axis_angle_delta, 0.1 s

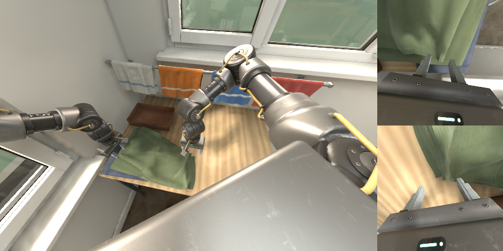R 384 -176 107, 0 0 -100, 59 81 0, 80. L 545 176 97, 0 0 -100, -69 72 0, 44. Base. Head -25 53. Camera 118 -31 723, 55 -26 -79, -42 -91 0

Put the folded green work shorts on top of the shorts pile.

right position: 0.0 0.0 0.0
left position: -0.1 0.3 -2.2; rotation: -0.04 -0.09 -1.00 5.0
base: 0.0 0.0 0.0
